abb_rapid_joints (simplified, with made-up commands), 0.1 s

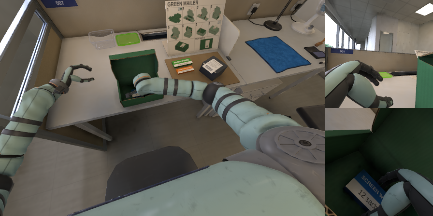R joints 60 28 -61 94 50 -95 101, 542 -29 17, 0 0 -100, 100 2 0, 66, tips 12 1 105, 18 79 105, 4 79 105. L joints 31 46 -19 94 97 -26 19, 605 187 146, 25 -83 -50, -93 -6 -37, 36, tips 12 -15 104, 17 -64 105, 3 -63 105. Torso joints 201. Base. Head -16 53. Camera 153 -20 551, 42 -17 -89, -28 -96 5
T_ROB_R: MoveAbsJ [60.3,27.7,-61.3,93.6,49.9,-95.1,100.9], v10, fine, tool0;
T_ROB_R: g_MoveTo 66.0;
T_ROB_R: Set_thumb [12.5,0.6,104.6];
T_ROB_R: Set_index [17.9,78.9,105.4];
T_ROB_R: Set_middle [3.6,79.4,105.4];
T_ROB_L: MoveAbsJ [31.1,46.4,-19.3,93.6,97.0,-26.2,19.0], v10, fine, tool0;
T_ROB_L: g_MoveTo 36.1;
T_ROB_L: Set_thumb [12.5,-14.8,104.5];
T_ROB_L: Set_index [17.3,-63.9,105.2];
T_ROB_L: Set_middle [3.4,-63.2,105.5];
Set_torso [201.5];
Set_base [0.0,0.0,0.0];
Set_head [-16.3,53.4];

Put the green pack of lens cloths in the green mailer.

T_ROB_R: MoveAbsJ [60.3,27.7,-61.3,93.7,50.0,-95.1,100.9], v10, fine, tool0;
T_ROB_R: g_MoveTo 70.9;
T_ROB_R: Set_thumb [12.5,-3.0,104.5];
T_ROB_R: Set_index [17.9,81.6,105.3];
T_ROB_R: Set_middle [3.6,80.8,105.3];
T_ROB_L: Set_thumb [12.6,-15.1,104.7];
T_ROB_L: Set_middle [3.4,-63.3,105.5];
Set_base [0.1,0.1,0.0];
